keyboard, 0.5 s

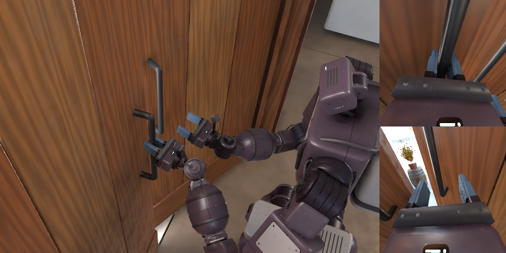R 25 1214 993, -85 -18 49, 50 -2 87, 64. L -95 1109 820, -86 -16 48, 49 0 87, 22. Camera 2219, 3 78 63, 100 -3 0

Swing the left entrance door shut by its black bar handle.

L> d43 s24 e4 x22
